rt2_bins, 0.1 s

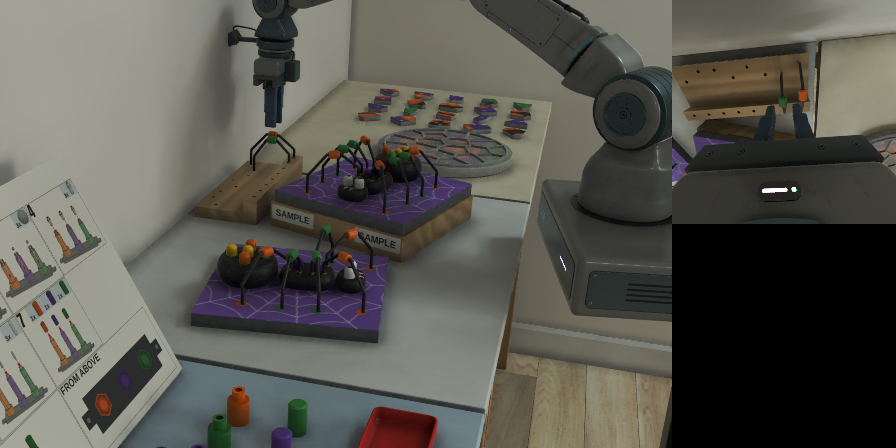R 650 -333 928, 0 0 -100, -20 -98 0, 24. Base. Camera 465 1450 1419, 3 -93 -36, -100 -5 5

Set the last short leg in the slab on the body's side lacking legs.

0 128 128 127 128 128 128 198 128 128 128
